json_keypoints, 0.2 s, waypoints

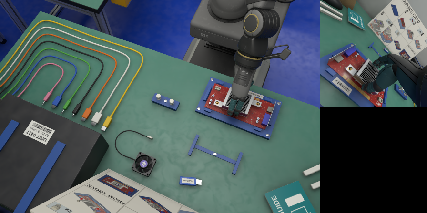R 445 148 36, 0 0 -100, 100 -2 0, 53, tips 13 7 105, 20 72 105, 6 72 105. Base. Camera 845 165 801, -36 -24 -90, -41 91 -8
{"arm": {"points": [444.3, 147.6, 156.1, 408.2, 148.3, 36.0, 480.9, 147.0, 36.2], "thumb": [12.6, 6.9, 104.5], "index": [19.8, 72.2, 105.4], "middle": [5.6, 72.1, 105.3]}, "base": [0.0, 0.0, 0.000]}

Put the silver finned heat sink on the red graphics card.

{"arm": {"points": [444.5, 146.8, 155.7, 415.4, 147.2, 35.7, 473.9, 146.6, 35.7], "thumb": [14.6, 28.0, 102.4], "index": [19.2, 64.3, 105.0], "middle": [5.1, 60.7, 103.4]}}
